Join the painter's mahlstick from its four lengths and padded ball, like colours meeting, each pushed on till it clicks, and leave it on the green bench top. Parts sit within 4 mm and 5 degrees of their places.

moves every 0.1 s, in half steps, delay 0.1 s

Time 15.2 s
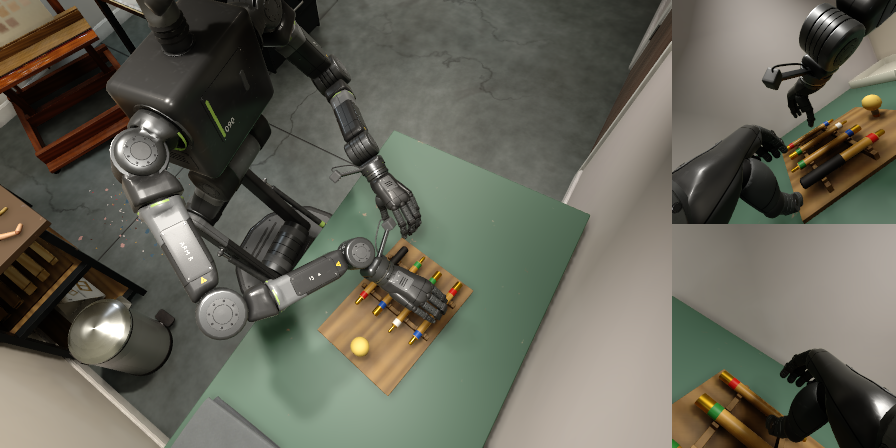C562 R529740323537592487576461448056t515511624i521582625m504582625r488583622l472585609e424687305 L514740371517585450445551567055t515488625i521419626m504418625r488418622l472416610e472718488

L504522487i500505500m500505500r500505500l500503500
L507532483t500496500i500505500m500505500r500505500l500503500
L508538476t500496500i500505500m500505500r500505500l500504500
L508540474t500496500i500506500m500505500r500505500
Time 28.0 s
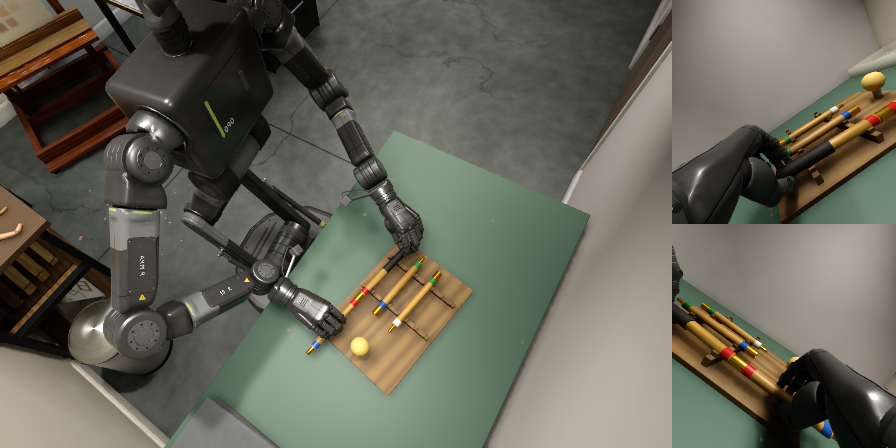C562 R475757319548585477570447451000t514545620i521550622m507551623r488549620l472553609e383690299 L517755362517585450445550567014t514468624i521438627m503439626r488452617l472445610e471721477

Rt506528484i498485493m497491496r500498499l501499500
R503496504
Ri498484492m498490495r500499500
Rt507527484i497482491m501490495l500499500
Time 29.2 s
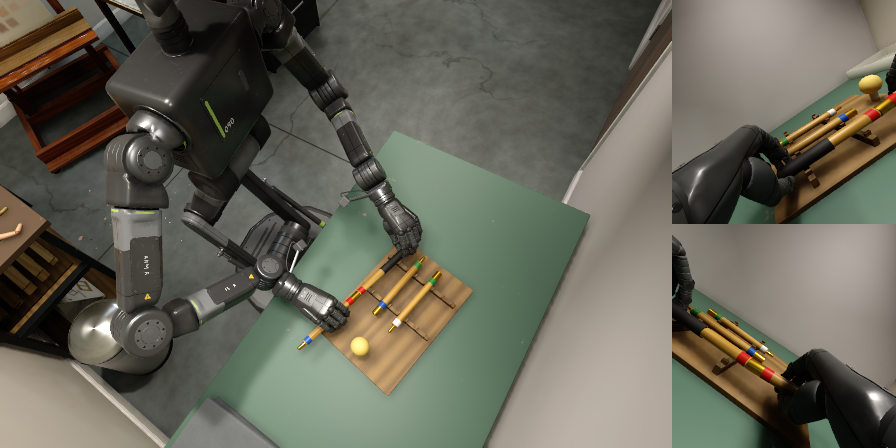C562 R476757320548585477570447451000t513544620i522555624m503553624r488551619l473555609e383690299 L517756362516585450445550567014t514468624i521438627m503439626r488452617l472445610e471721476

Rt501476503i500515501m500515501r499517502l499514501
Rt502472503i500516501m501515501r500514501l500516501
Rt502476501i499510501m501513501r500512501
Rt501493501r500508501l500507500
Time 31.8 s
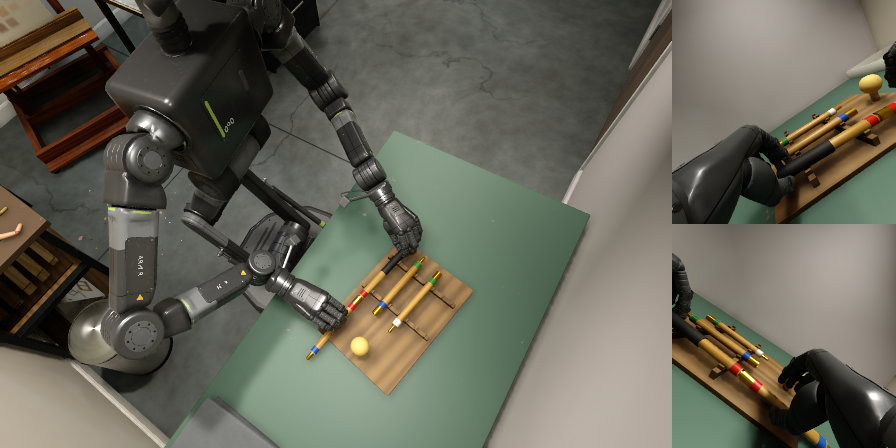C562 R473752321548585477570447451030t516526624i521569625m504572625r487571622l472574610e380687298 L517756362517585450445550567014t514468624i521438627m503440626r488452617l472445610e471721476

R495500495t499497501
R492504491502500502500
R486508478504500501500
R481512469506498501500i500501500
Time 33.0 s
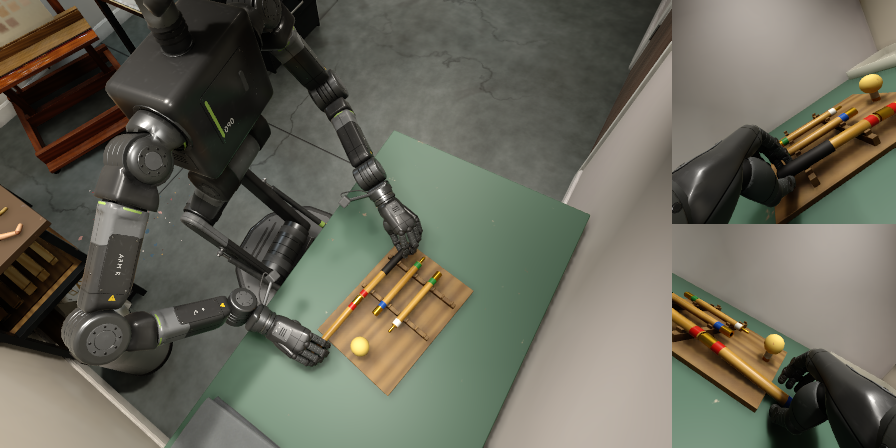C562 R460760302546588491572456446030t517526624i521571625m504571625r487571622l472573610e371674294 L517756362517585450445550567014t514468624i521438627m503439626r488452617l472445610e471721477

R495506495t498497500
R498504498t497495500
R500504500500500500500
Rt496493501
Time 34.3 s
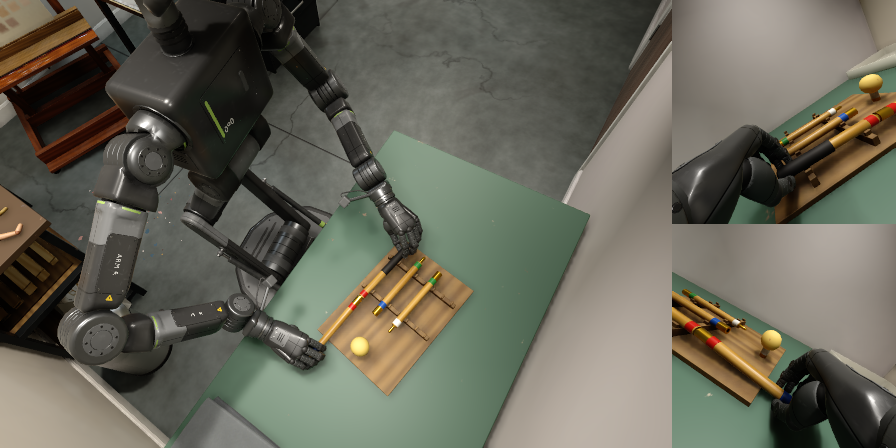C562 R460761301546588491573457447016t516532624i521562626m504562625r487558622l472561610e370674294 L517756362517585450445550567014t514468624i521438627m503439626r488452617l472445610e471721476

Ri500501499m500496500r500494499l500494499
R502502502m500496500r500495499l500494499
Rt499499500m500501500r500501500l500498500
Rt500510497i500495499m500499499r500504500l500503500
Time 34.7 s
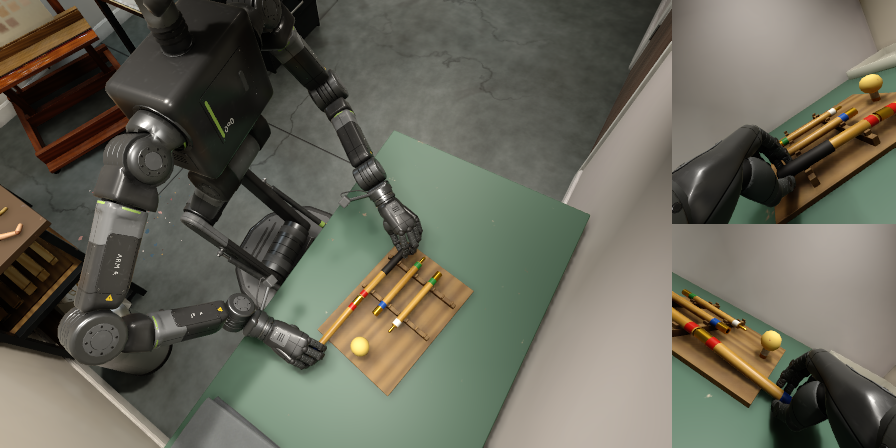C562 R460761301546588491573457447016t516531624i521563625m504559625r487553622l472555609e370674294 L518756362517585450445550567014t514468624i521438627m503439626r488452617l472445610e471721476

Rt501520493i499490497m500496497
Rt502526490i499486496m500492497
Rt502521493i499488496m500493497r500499499
Rt501515495i500490497m501494498r501492496
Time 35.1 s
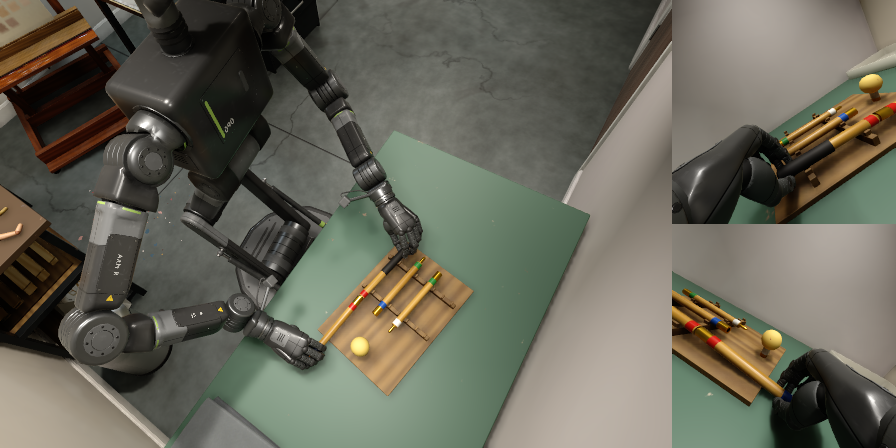C562 R460761301546588491573457447012t516535623i521562625m503560625r487556621l472558609e370674294 L517756362517585450445550567014t514468624i521438627m503439626r488452617l472445610e471721477

hold
Rr501491495
Rr502490495
Rr502490494
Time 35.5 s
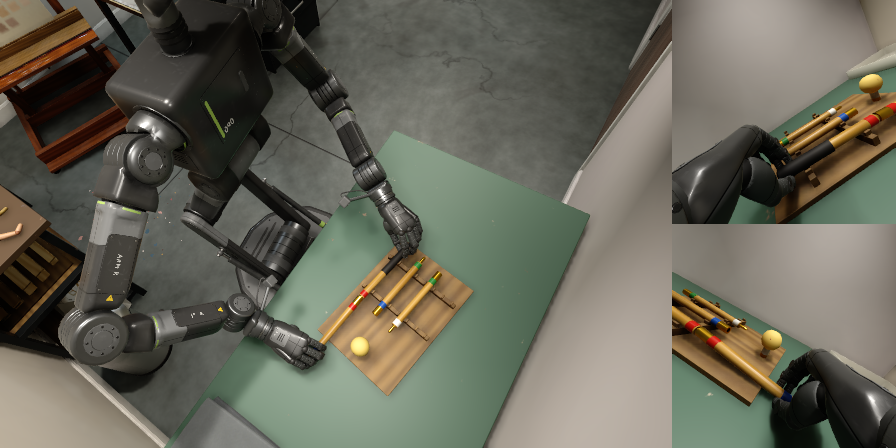C562 R460761301546588491573457447012t516534623i521561625m505559625r488553619l472558609e370674294 L518756362517585450445550567014t514468624i521438627m503439626r488452617l472445610e471721477

Rt501517494m500495498r502490494
hold
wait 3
R501498504500502500500
R501494504498504502500
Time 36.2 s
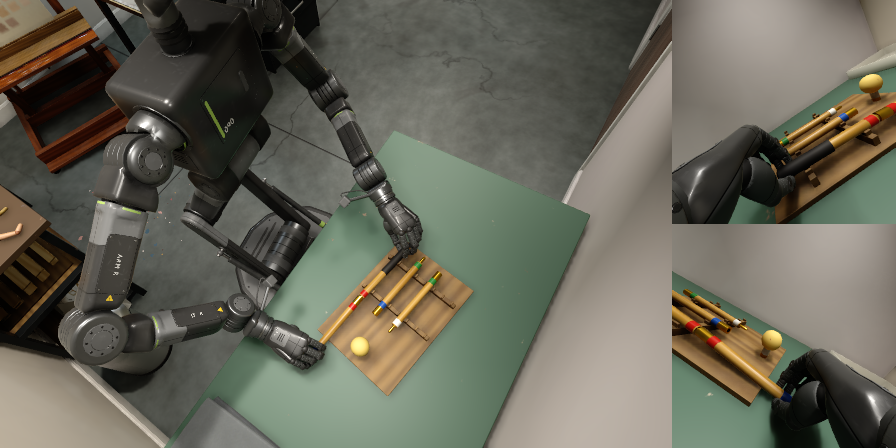C562 R459761302546588491573457447012t516533624i521561625m504558625r489551618l472558609e370674294 L518756362517585450445550567014t514468624i521438627m503439626r488452617l472445610e471721477

R501490506497504505500
R503486506495504505500 L500500502
R501486508493504505500
R499486506493504505500
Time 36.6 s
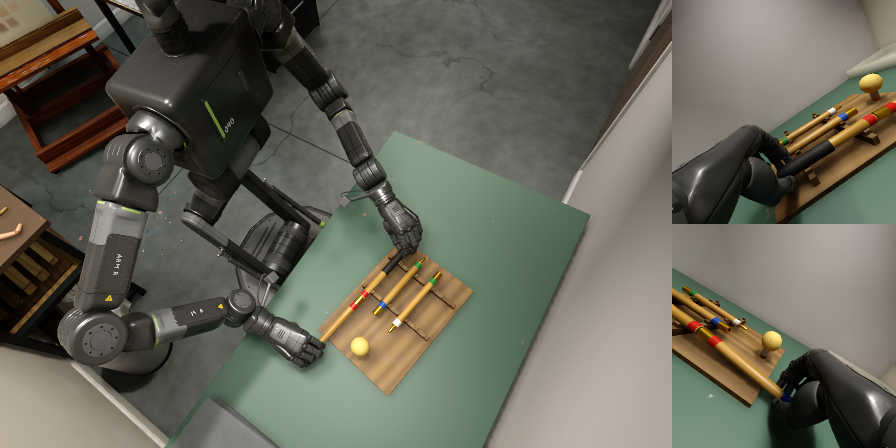C562 R459759302543590487573457447012t516532624i521561625m504558625r490551618l472558609e370674294 L518756362517585450445550567014t514468624i521438627m503440626r488452617l472445610e471721477

R499488506495504505500
R501492504497504505500
hold
hold
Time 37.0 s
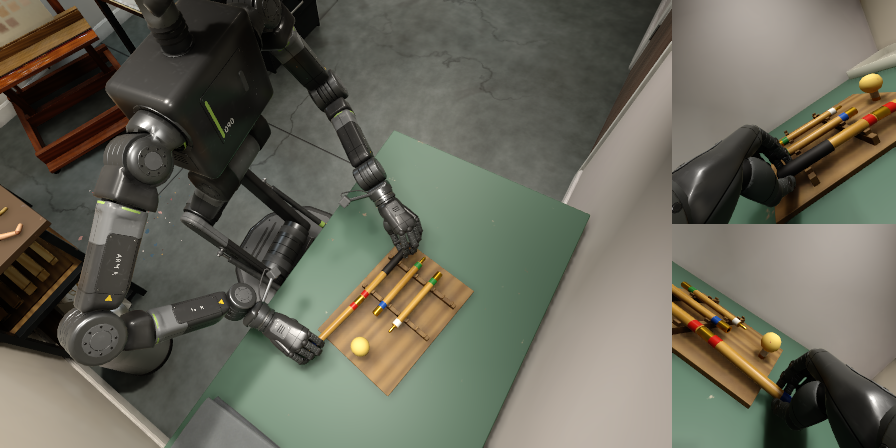C562 R459758303540590484574458447012t517532624i521561625m504558625r490551618l472558609e371673294 L518756362517585450445550567014t514468624i521438627m503440626r488452617l472445610e471721477

hold
R505496505 L498498498
R507496507 L495500495
R510496511 L490500491
R512498514 L488498488
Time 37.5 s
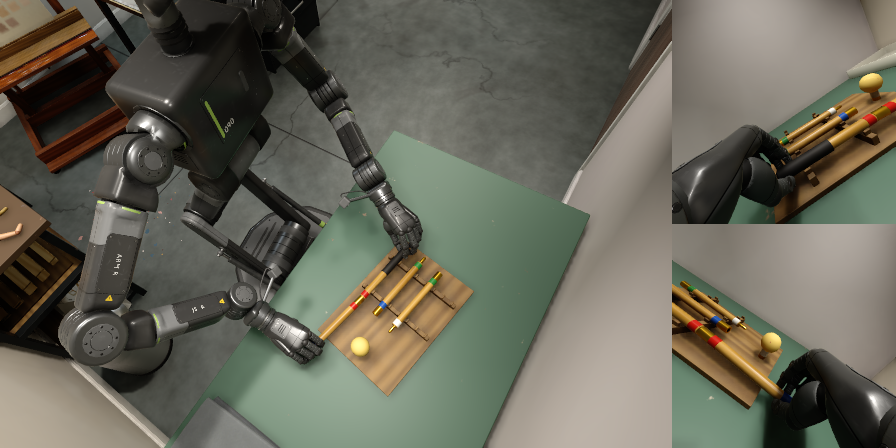C562 R459758303539590483573458447012t516532624i521560624m504558625r490550618l472558609e371674294 L517756362517585451445550567014t513468624i521438627m503440626r488452617l472445610e470722476

R515498518 L486498486
R515496518 L484498486
Rr500495498
hold
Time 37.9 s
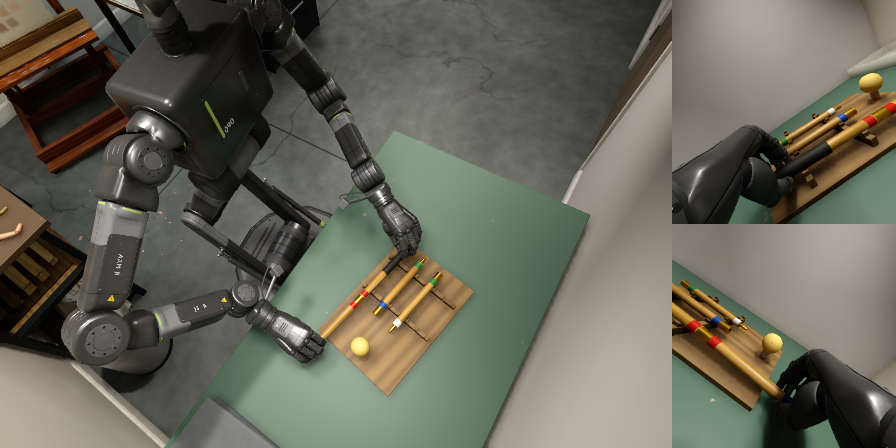C562 R460758303539591483573458446013t514531624i521559624m504557624r489550617l472558609e371674294 L517756361518585451444550566014t511468624i521438627m503439626r488452617l472445610e469722475

L486500490r500501499
Rr501495497 Li500511497
hold
R510498515 L487500492r501501499
R510498513 L489500494r501502499
R508496511 L493496497
R506492509 L498492502r500501500
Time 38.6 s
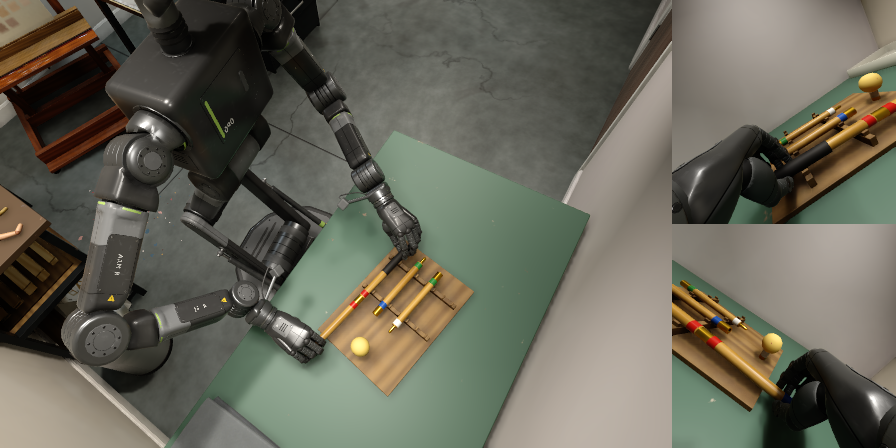C562 R460758303539590483573458446013t514531624i521559624m504557624r490550617l472558609e371674294 L517756362518585451445550567014t511468624i521437627m503439626r489452616l472445610e470722476

R508484513 L508486511
R518478521 L520480523r499501500
R534476535500498500500 L537478539
R551478552r500495498e537526502 L554480556498498500500
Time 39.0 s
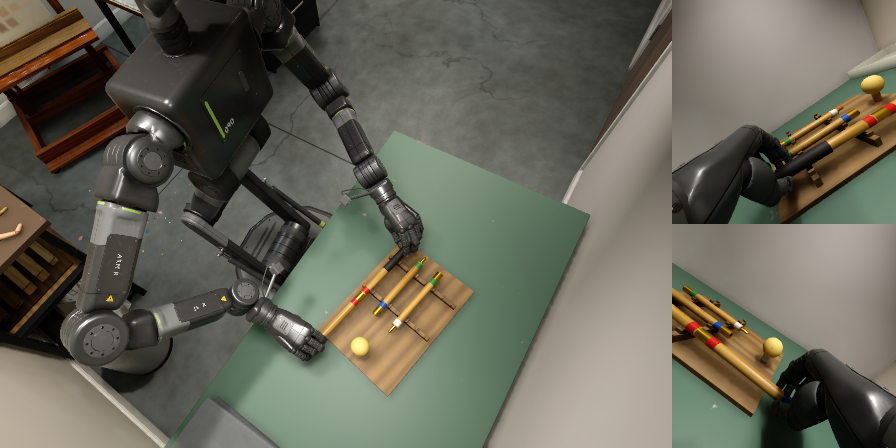C562 R462755306540590484574458447013t515531624i521559624m504557624r490550617l472558609e372675294 L520753365517585450445550567014t512468624i522437627m503439626r488453616l472445610e474719480

R567482566r500496498 L566486570r500499500
R575488573498500500500 L573492577498498502500
R577494577 L576498581
R577496577498500500500e577560528 L576502583
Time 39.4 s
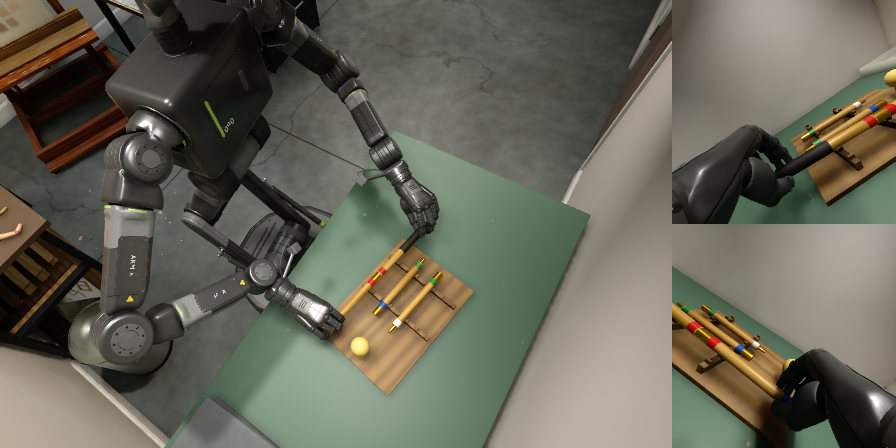C562 R476752320540590484574458448013t515531624i521560624m504557624r490550617l472558609e385686297 L533751379517585449444550566014t512467624i522437627m503439626r488452616l472445610e483711492

R573500573e578554532 L571504578500498500500
R563504563e568544531 L562506567
R548508549500498500500 L549510551
R536510537 L537514541
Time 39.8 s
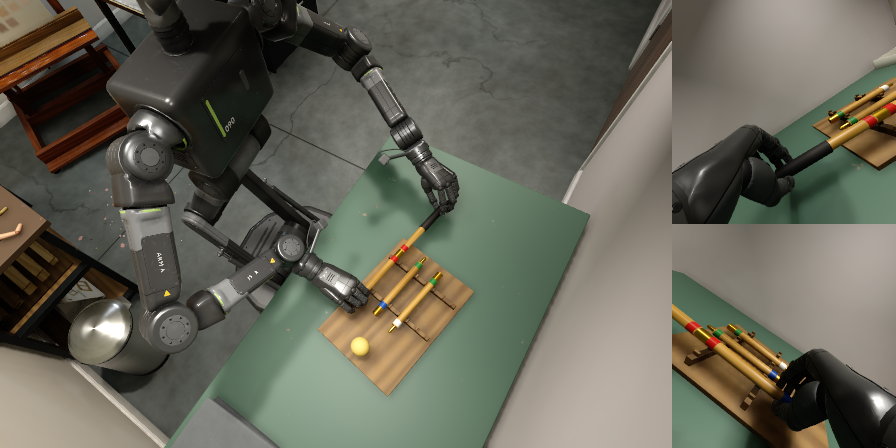C562 R491753334539591483575458448013t515531624i521560624m504558624r490550617l472559609e399695303 L547752393517585449443550565014t513467624i522437627m503439626r488452616l472445610e491701500

R524512524500500500500 L525514528500498502500
R515514516 L515514520
R508516511 L508512511
R506518509t503510497 L507510507
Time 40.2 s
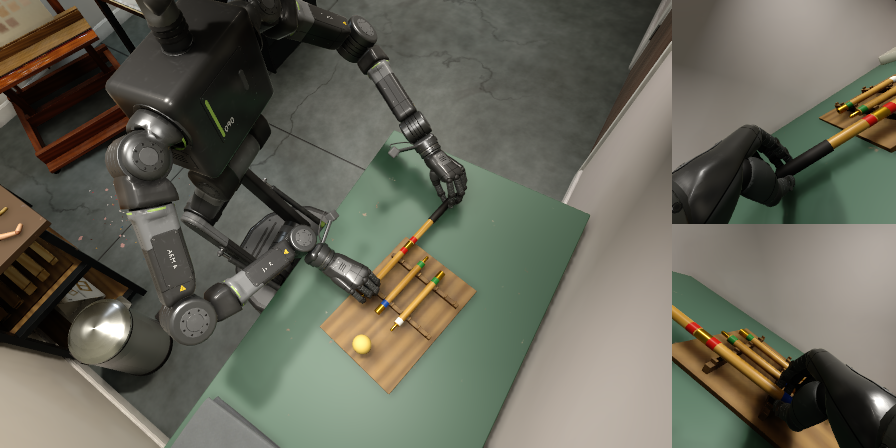C562 R495754338539591483575458449012t512532623i521560625m504559625r490552618l472559609e403698306 L551755398516585449442550565014t514467624i522437627m503439626r488452616l472445610e493699500

R507520507t503511497r500496498
Rt504511497 L509504503500500500500
hold
Rr500495498
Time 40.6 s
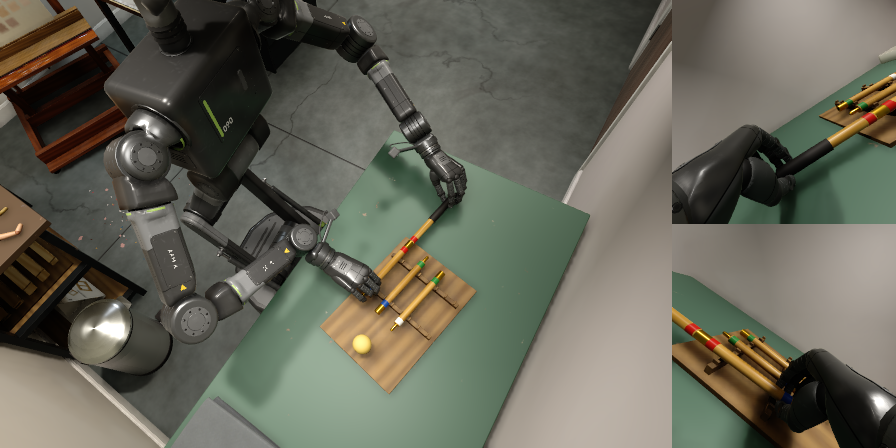C562 R495754338539591483575458449013t510532623i521561625m504559625r490552618l472559609e403699306 L551756399516584449443550565014t515467624i522437627m503439626r488452616l472445610e493698500

Rt504507499
R504500499500500500500 L504502499
Rt504507499
hold
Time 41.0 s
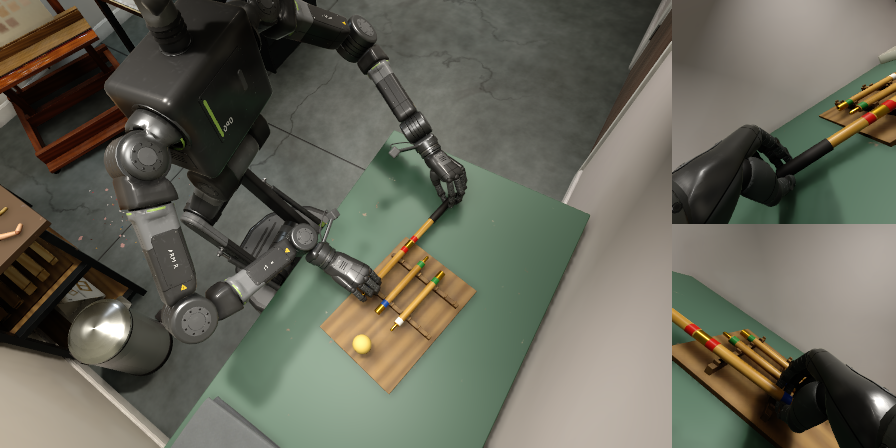C562 R496754338538591483575459449014t510530623i521560624m504558625r490551617l472559609e404698306 L552757399516584449442550565014t514467624i522437627m503439626r488452616l472445610e493699500

Rt503511498i500494498m500497499r500497499 L500498502500500500500
Rt504511497
hold
R498502500t504511497 L500496498
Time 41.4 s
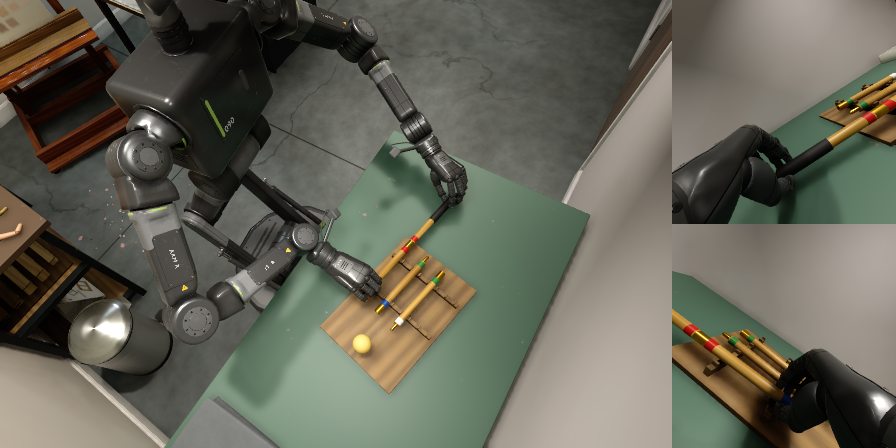C562 R496754338538591483575458449014t510530623i521559624m504558625r490551617l472559609e404698306 L552756399516584449443550565014t514467624i522437627m503439626r488452616l472445610e493698500

R495500497 L497492494
R489498492 L492492489
R481498485500502500500t502511498m500498499 L487494482500502500500
R479500481t501510498 L484496478
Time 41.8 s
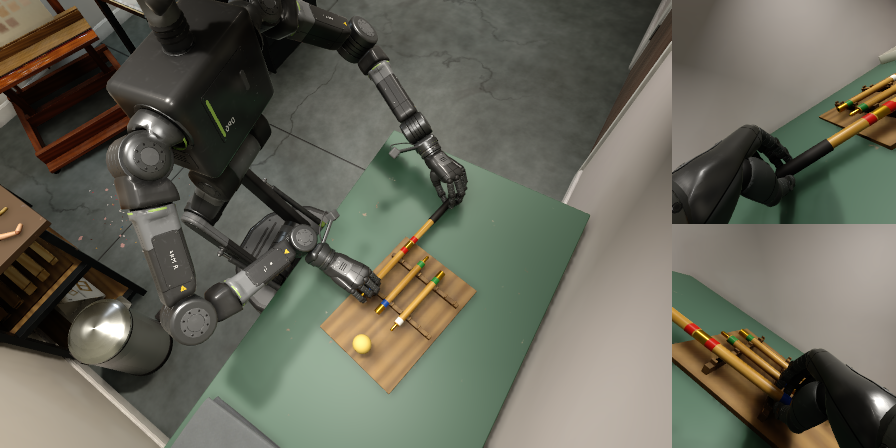C562 R494754337538591483575459449014t512530624i522559624m504557625r490551617l472559609e401698305 L551756397516584449443550565014t514467624i522437627m503439626r488452616l472445610e493699500

R481504483 L487498480500502500500
R486510490500502500500 L490500485
R493514495 L495502493
R498512498
